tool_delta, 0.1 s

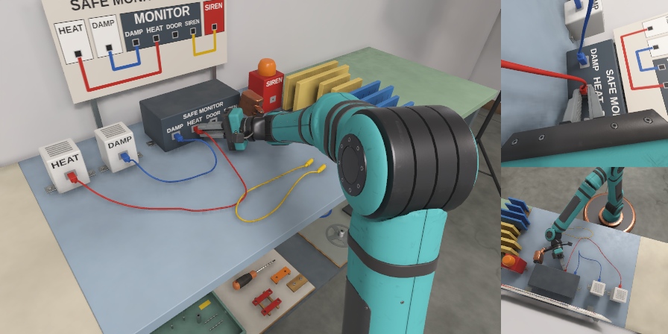R -114 532 836, -95 21 24, -20 -98 8, 13. Camera 579, 2 62 78, 100 -4 0

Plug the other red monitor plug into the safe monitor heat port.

R500497500502500500514
